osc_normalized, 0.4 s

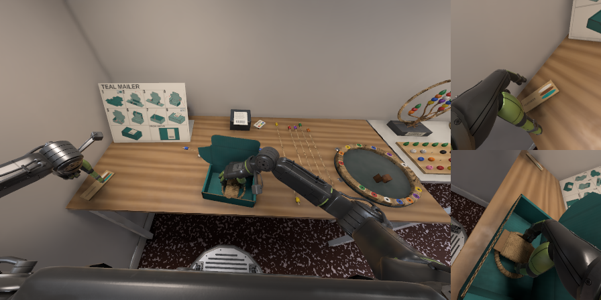R 398 -17 830, 0 -1 -100, 20 98 -1, 54, tips 15 11 124, 23 79 125, 6 79 125, -10 43 56, -22 42 51. L 381 540 908, 1 1 -100, -35 -93 -2, 96, tips 15 12 123, 23 -104 125, 6 -106 125, -10 -40 66, -21 -39 60. Base. Head 2 50. Camera 99 5 1417, 64 2 -77, 4 -100 0

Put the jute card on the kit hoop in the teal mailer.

[-0.001, -0.002, 0.119, 0.000, 0.000, 0.000, -0.07, -0.006, -0.084, 0.005, 0.004, 0.042, 0.004, 0.001, 0.040, 0.005, 0.000, 0.000, 0.000, 0.000, 0.000, 0.000, 0.019, 0.111, -0.043, -0.002, 0.003, 0.065, -0.67, 0.000, -0.064, 0.007, -0.005, 0.090, 0.008, 0.000, 0.083, 0.000, 0.000, 0.000, 0.000, 0.000, 0.000, 0.000, 0.000, 0.000, 0.000, 0.000, 0.000]
